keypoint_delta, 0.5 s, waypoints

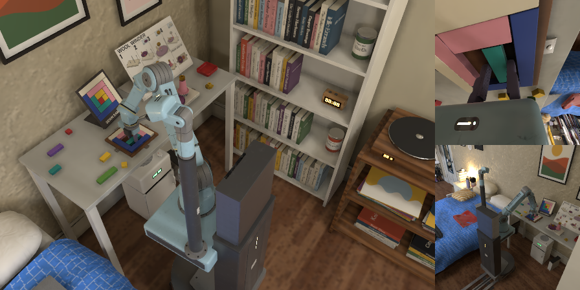R -407 1366 1304, -1 100 0, 81 0 -59, 29. Base. Camera 1393, -1 73 68, 100 1 0

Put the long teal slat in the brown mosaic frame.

R485496511533505476525491482 B500500500
